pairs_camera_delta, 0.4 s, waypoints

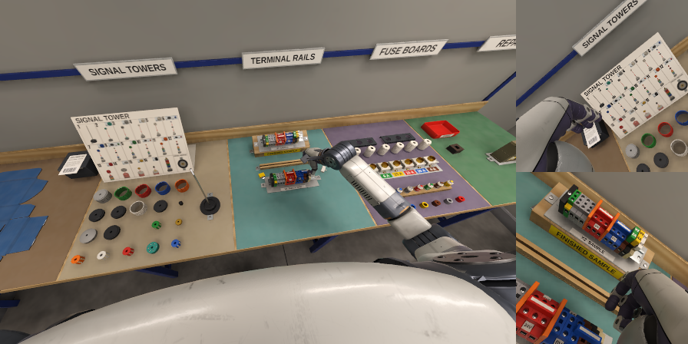R 211 -18 753, -7 59 80, -16 -80 58, 27, tips 16 18 107, 16 75 108, 6 44 74, -10 40 66, -21 39 59. L -549 -38 250, 0 58 81, 15 80 -58, 96, tips 15 12 123, 21 -106 124, 4 -106 125, -13 -107 122, -28 -104 102. Base. Head -9 54. Camera 703, 0 -58 -81

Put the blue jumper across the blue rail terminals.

R: position x=-1 y=+21 z=+28 rotation rx=-1.0 ry=+0.6 rz=+0.8 grip=-17 thumb thumb_x=+2 thumb_y=+12 thumb_z=+0 index index_x=+2 index_y=-12 index_z=-1 middle middle_x=+0 middle_y=+0 middle_z=+0 ring ring_x=+0 ring_y=+0 ring_z=+0 little little_x=+0 little_y=+0 little_z=+0 | L: position x=+0 y=+0 z=+0 | base forward=+0 left=+0 turn_left=+0.0 | head pan=+0.1 tilt=+0.0
